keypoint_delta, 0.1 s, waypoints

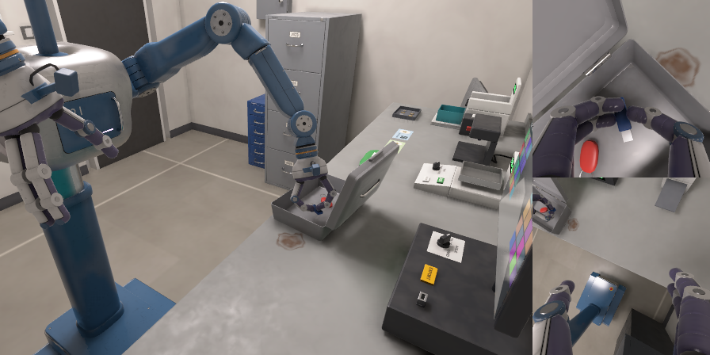R -244 220 398, 35 93 8, -8 12 -99, 126, tips 0 -75 146, 12 74 147, -12 74 147. L 142 517 758, 20 90 -39, -98 16 -12, 7, tips 0 15 130, 12 -5 129, -12 -13 131. Camera 556, 0 48 88, 100 -1 0

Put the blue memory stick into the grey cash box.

R500501500500499499499499499 L501524501507500502494502501t500498499i500500501m500505498
